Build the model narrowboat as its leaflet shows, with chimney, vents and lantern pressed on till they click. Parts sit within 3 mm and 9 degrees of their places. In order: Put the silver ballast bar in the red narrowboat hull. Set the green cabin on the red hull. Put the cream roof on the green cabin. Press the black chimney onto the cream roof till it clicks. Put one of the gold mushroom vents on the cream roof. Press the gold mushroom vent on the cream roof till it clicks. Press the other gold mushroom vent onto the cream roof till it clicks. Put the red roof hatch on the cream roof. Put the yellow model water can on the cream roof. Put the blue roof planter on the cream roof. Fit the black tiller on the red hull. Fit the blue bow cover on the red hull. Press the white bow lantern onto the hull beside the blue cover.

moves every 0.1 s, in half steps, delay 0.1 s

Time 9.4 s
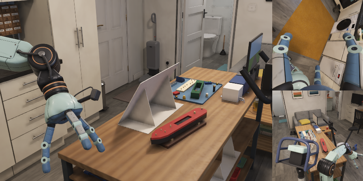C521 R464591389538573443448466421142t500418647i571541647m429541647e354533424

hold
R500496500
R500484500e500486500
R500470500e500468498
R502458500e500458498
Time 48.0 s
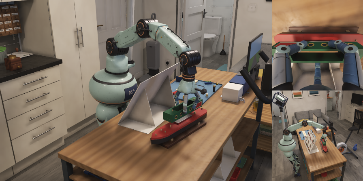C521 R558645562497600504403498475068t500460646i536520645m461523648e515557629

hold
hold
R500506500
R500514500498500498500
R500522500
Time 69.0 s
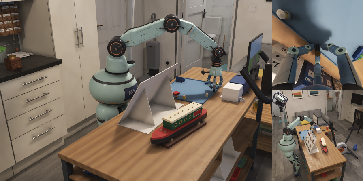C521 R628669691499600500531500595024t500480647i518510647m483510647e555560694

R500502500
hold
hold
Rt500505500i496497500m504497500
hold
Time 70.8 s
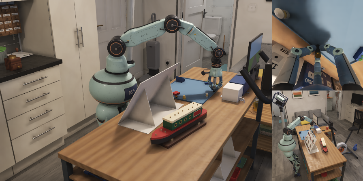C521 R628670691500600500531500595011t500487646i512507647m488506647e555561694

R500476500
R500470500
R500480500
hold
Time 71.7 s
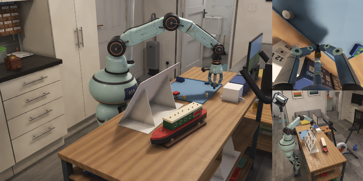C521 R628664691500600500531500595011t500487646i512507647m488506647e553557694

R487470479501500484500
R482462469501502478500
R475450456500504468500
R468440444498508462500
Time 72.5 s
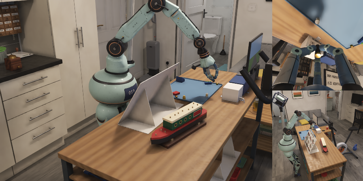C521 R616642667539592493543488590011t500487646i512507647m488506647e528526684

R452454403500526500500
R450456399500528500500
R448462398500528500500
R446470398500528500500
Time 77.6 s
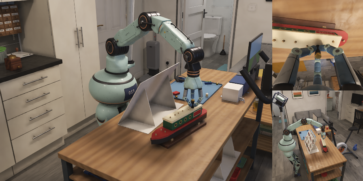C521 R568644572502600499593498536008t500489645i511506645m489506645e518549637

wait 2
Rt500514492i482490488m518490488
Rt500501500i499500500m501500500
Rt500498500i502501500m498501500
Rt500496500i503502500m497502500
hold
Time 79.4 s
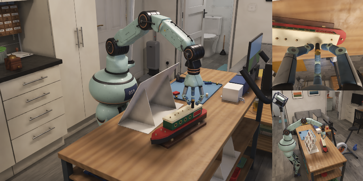C521 R569640572502600499593498536025t500479647i517510647m482510647e518547638

R526426528479502487500i501500500
R545434547467504478500
R560446564466506470500
R565460574470506464500
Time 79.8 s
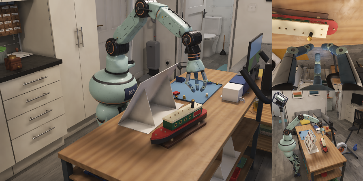C521 R578623581518596478593490534026t500479647i518511647m482510647e513528654

R567470582477506458500
R566478588483508459500
R566484594494508466500
R564490598504506472500
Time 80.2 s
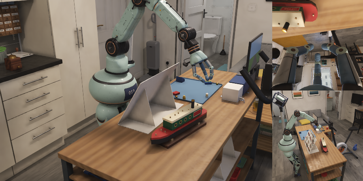C521 R592618598541584465590470532027t500479647i518510647m482510647e510519665

R554500600511506481500
R541508605517506487500
R521522610522506493500
R497534608524506502500
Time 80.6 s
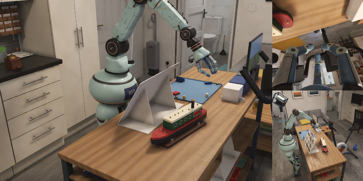C521 R602619620550581470587456524027t500479647i518511647m482510647e510516674

R473544600524508508500
R456552591523508514500
R447558581525510524500
R441560574526510534500
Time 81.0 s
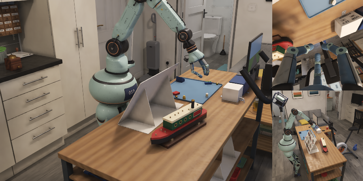C521 R595629642542589481591459511027t500479647i518511647m482510647e510514680

R437562570527510542500
R435564568525512544500
R434570564519512541500
R432574560514512537500
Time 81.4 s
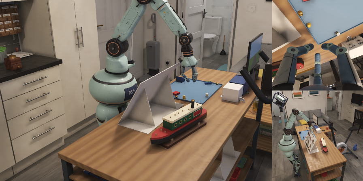C521 R578645659509599496599490496027t500479647i518510647m482510647e517518681

R435572552509510523500
R437572544503506508500
R448560535
R458550527502502500500
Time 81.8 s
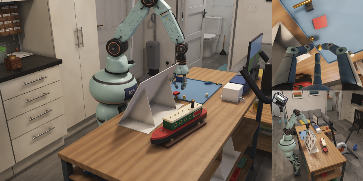C521 R564660669500600499600500491027t500479647i518511647m482510647e522522681

R475536516
R490524505
hold
R500502500
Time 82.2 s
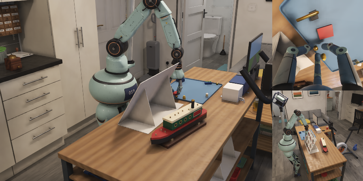C521 R561665671500600500599500490027t500479647i518511647m482510647e525524681

hold
hold
R502504494496500502500
R505508488494500506500
R507510488494500506500
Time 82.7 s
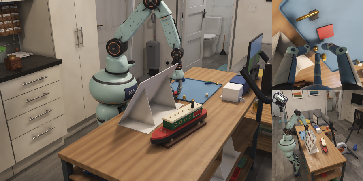C521 R561666671498600499599501490027t500479647i518511647m482510647e526525681

R507512492496500504500
R502518496
R500522498
R500520500
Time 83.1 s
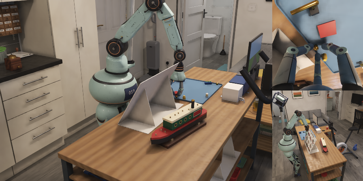C521 R562669669496600496599504490027t500479647i518511647m482510647e529528680

R500514500
R500506500
hold
hold
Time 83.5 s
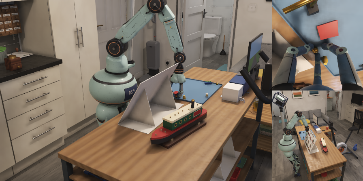C521 R562672669496600496599504490027t500479647i518511647m482511647e531529680

hold
Rt500505500i495498500m504498500
hold
Rt500505500i495497500m504498500
Rt500499500i495497500m500499500
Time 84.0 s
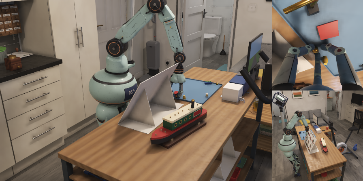C521 R562671669496600496599504490020t500482647i515509647m484510647e531529680

Ri495497500
Rt500499499i495497499m500500499
Ri495497499
Ri496497500
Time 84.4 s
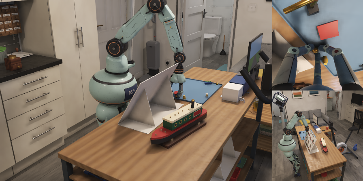C521 R562671669496600496599504490016t500481647i509505646m484510647e531529680

Ri496498500
Ri500499500
Rt500504499i496498497m504497498
Rt500503499
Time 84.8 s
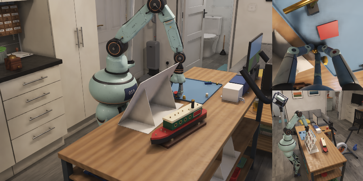C521 R562671669496600496599504490015t500481646i507504647m484510646e531529680

Rt500503499
Ri498499499
Rt500503499i498498499m504497499
hold
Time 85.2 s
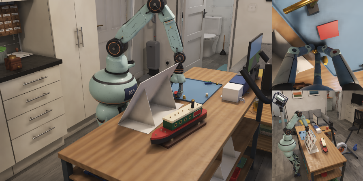C521 R562671669496600496599504490013t500482646i505503645m484509646e531529680

Rm504497498
R500496500t500504498i497498498m504497498
R500490500
R500482500
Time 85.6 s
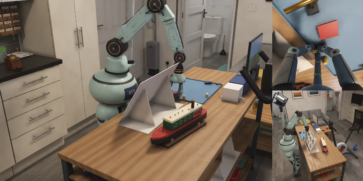C521 R562670669496600496599504490012t500482646i506503646m485509646e530528680

R500472500
R500474500
Rm504497498
hold
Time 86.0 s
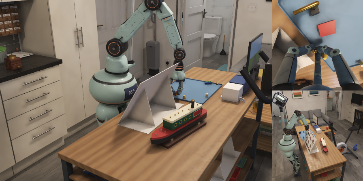C521 R562666669496600496599503490012t500482646i506503645m485509646e527525681

hold
hold
R508488495t500504498
R519474487m505496497
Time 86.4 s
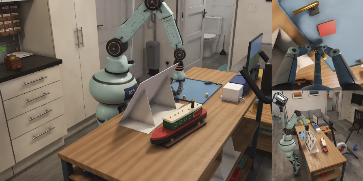C521 R562666669496600496599504490012t500482646i506503645m485509646e527525681

R535462478t500505498
R550452467498500498500
R563442456499502490500
R573436449497504480500m505496498
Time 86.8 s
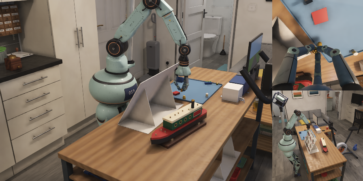C521 R571657663498600496599502490012t500482646i506503645m485509646e525524680

R576436441494504468500
R574440437493504459500
R574442433490506461500
R575446427488506467500
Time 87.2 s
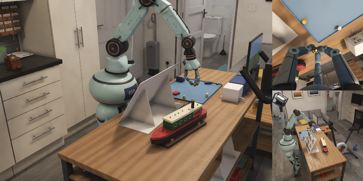C521 R589643650521597492597478487012t500482646i506503645m485509646e519520678

R575452423489506477500
R573454421493508486500
R569458418494508494500
R564458412496506498500
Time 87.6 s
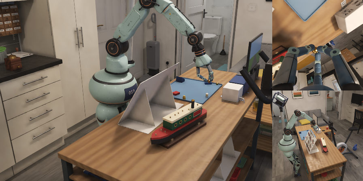C521 R607631631534592484591463483012t500482646i506503645m485509646e521524673

R544462403496508498500
R521466395494508500500
R489476393494508502500
R461484395494508502500
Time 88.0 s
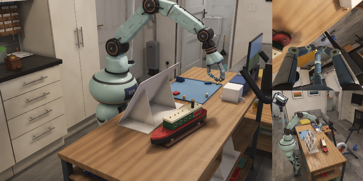C521 R613625611533592480591463480012t500482646i506503645m485509646e525529666

R436494406494508502500
R419502415494510504500
R413506422496510506500
R409508426497508508500
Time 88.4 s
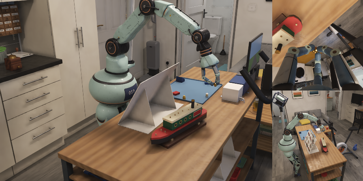C521 R596624589529592474590465474012t500482646i506503645m485509646e519530657

R408510430503508512500
R406512432509508519500m506495497
R404516434516508531500
R404518440521506539500
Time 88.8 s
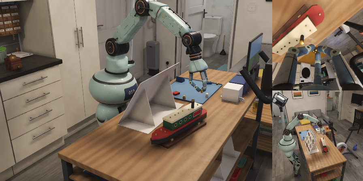C521 R575627574514597479592480468012t500482646i506503645m486509646e514533648

R409526448523506540500
R421536457520504533500
R444548470513502523500
R473552486
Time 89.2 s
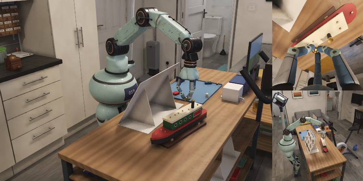C521 R558635565491599493593506464012t500482646i506503645m486509646e515546637

R490542495
R498526500
hold
hold
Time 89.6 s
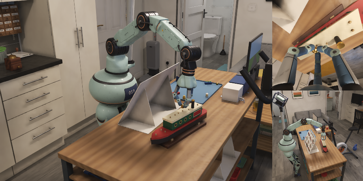C521 R556641564490599493593507464012t500482646i506503645m486509646e516548635

R502500500
hold
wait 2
R500506500
R500514500
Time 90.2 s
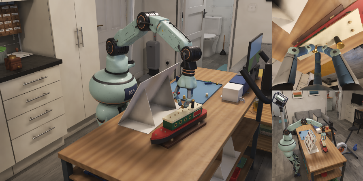C521 R556641564490599493593507464012t500482646i506503645m486509646e516548635

R500516500
R500512498
R500510500
R500508500
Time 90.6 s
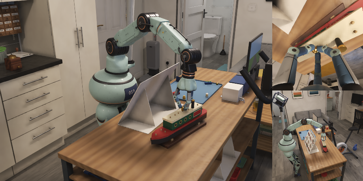C521 R556644564490599493593507464012t500482646i506503645m486509646e517550635

R500508500
R500506500
hold
R500502500
hold
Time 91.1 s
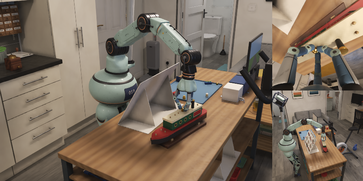C521 R556645564490599493593507464012t500482646i506503645m486509646e517550634

hold
Rt500503499i499499499m503497498
Rt500499500i500500501m501500500
Rt500498500i502501500m498501500
Rt500496500i504502500m496502500
Rt500496500m496502500
Ri503502500
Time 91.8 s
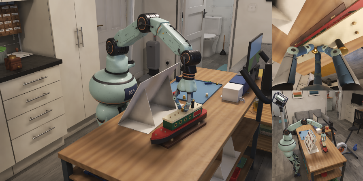C521 R556646564490599493593507464016t500480646i507504645m484510646e517550634

Rt500501500i503502500m499500500
Rm501499500
Rt500502500i503502501
Ri503502501
Ri504502501
Ri503502501
hold
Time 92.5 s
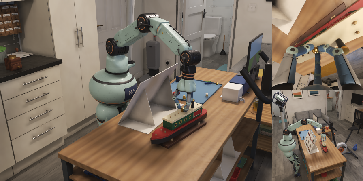C521 R556645564490599493593507464019t500479646i510505645m482511646e516550634

R498492498498500500500t500504501i499500502m503498501
R491478491
R489474491t500504500i497499501m504497500
R492484495t500506500i495498500m505497500
R498494498i495497500m505497500
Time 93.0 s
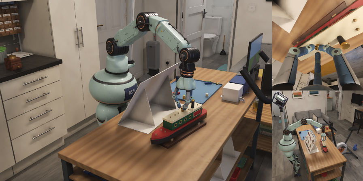C521 R555642563490599492593506464014t500483647i509505647m485509647e515548635

Rt500505500i495497500m505497500
R500504500t500506500m505497500
R500510500t500505500m505497500
R500516500t500506499m506497499
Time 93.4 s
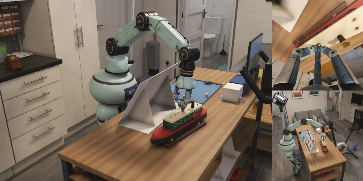C521 R555641562490599492593507464002t500489647i504503647m490506647e515548635

R500522500t500504498i497498498m505497497
R498528498t500506497i495497497m507496496
R496532498
R496532496t500505498i496499499
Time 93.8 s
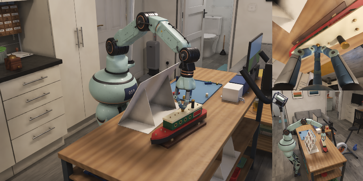C521 R555642563491599492593506464000t500491648i503501645m491504648e515549634

Rt500507496i492496498m510496495
R494530496t500508496
hold
hold
R494514496t500506497i495497499m508498496
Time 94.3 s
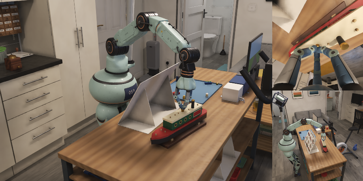C521 R555643563491599492593506464000t500491647i502501644m491503648e516549634

R496498498t500498498i504503501m501502497
R501480508496498496500t500490500i514508502m492506499
R510464525489498487500t500487500i516509501m490507500
R523454548484496475500
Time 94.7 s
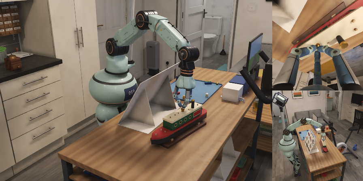C521 R555640564493599490593503465011t500485647i509506646m488506646e515547636

R532458566482494469500m495504500
R539464581486490475500
R548468595489484483500
R555474604495478492500
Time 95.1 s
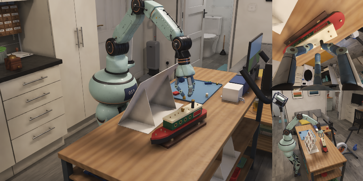C521 R565630582515596477594480474029t500477647i519511647m481511646e509525654

R559478608500474498500
R559484608504472500500
R559488608504470502500
R561490612502468502500
